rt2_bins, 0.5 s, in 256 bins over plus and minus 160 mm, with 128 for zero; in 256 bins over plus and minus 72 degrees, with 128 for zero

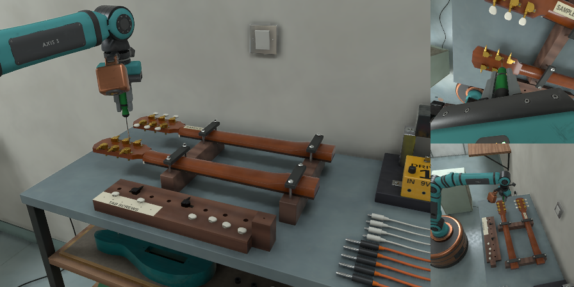R 771 -196 198, -1 1 -100, 45 -89 -1, 20. Base. Camera -72 -845 555, 83 37 -42, 39 -92 -4

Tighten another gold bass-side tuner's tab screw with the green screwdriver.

0 129 129 128 128 127 234 254 128 128 128
